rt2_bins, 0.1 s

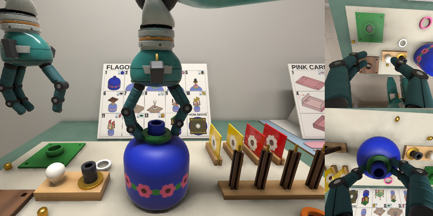R 481 12 150, 1 1 -100, -10 100 1, 54, tips 0 -38 146, 12 34 147, -12 34 147. L 532 271 183, 0 0 -100, 0 -100 0, 53, tips 0 36 146, 12 -35 146, -12 -35 146. Base. Head 0 17. Camera 199 0 280, 96 0 -30, 0 -100 0

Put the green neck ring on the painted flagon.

0 127 125 138 128 128 128 130 128 127 128 128 129 128 128 130 128 128 128 128 128 128 128 147 128 128 128 128 128 128 128 128 128 128 128 128 128 128
